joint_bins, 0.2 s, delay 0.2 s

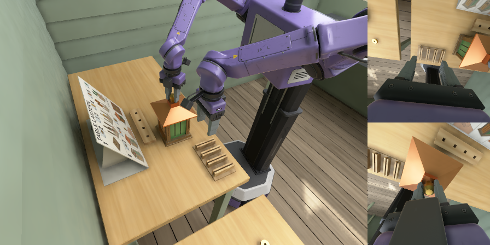R joints 125 -7 38 78 129 66 167, 524 13 229, 0 0 -100, 68 -73 0, 28. L joints 149 39 24 109 -31 -75 -117, 479 267 302, 0 0 -100, 14 -99 0, 60. Torso joints 824. Base. Camera 708 697 806, -23 -66 -72, -95 31 2

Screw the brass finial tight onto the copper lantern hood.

139 111 108 128 167 119 132 64 128 128 128 128 128 128 128 162 128 128 128 128
